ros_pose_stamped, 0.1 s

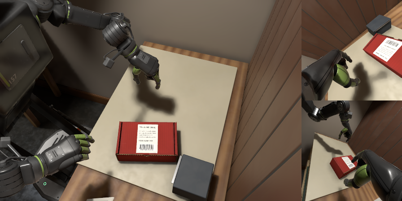R 378 -147 202, 12 42 -90, 52 75 42, 40, tips 15 9 124, 15 84 126, 7 44 74, -10 40 66, -21 39 60. L 469 168 190, 0 1 -100, -100 -2 0, 39, tips 15 -9 124, 15 -84 126, 7 -43 74, -10 -40 66, -22 -39 60. Base. Camera 710 -359 895, -23 53 -81, 93 36 -3
right_pose: {position: {x: 0.3781, y: -0.1467, z: 0.2021}, orientation: {x: -0.276, y: -0.935, z: -0.225, w: 0.001}}
right_gripper: {position: 0.0401}
right_thumb: {thumb_x: 0.0146, thumb_y: 0.0090, thumb_z: 0.1243}
right_index: {index_x: 0.0151, index_y: 0.0845, index_z: 0.1256}
right_middle: {middle_x: 0.0066, middle_y: 0.0438, middle_z: 0.0743}
right_ring: {ring_x: -0.0099, ring_y: 0.0401, ring_z: 0.0664}
right_little: {little_x: -0.0209, little_y: 0.0390, little_z: 0.0599}
left_pose: {position: {x: 0.4692, y: 0.1677, z: 0.1897}, orientation: {x: -0.715, y: 0.699, z: 0.001, w: 0.004}}
left_gripper: {position: 0.0394}
left_thumb: {thumb_x: 0.0152, thumb_y: -0.0094, thumb_z: 0.1243}
left_index: {index_x: 0.0148, index_y: -0.0840, index_z: 0.1257}
left_middle: {middle_x: 0.0066, middle_y: -0.0435, middle_z: 0.0742}
left_ring: {ring_x: -0.0096, ring_y: -0.0401, ring_z: 0.0662}
left_little: {little_x: -0.0216, little_y: -0.0391, little_z: 0.0599}
base: {forward: 0.0000, left: 0.0000, turn_left: 0.000}

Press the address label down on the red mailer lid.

finished: true
